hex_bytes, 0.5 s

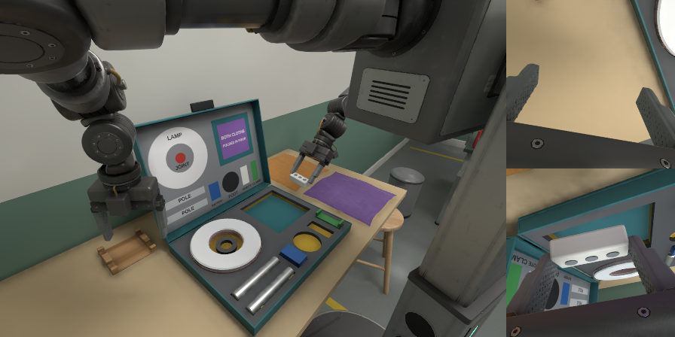R 184 441 790, -51 77 -39, 62 1 -79, 73. L -235 364 400, 0 100 0, 100 0 8, 100. Base. Camera 546, 1 47 88, 100 -2 0

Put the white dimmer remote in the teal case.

5FCCFE9C573B7FA724630800800800800800800185800800800
